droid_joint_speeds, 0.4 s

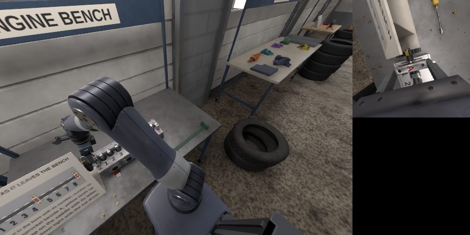R joints -27 41 79 16 54 -72, 500 278 191, 0 25 -97, 100 -1 0, 75. Torso joints 574. Base. Head -40 48. Camera 2 103 778, 51 -43 -74, -65 -76 0

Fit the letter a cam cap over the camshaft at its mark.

[0.01, 0.00, 0.01, 0.00, -0.01, -0.02, 0.40, 0.000, 0.000, 0.000, 0.000, 0.00, 0.00]
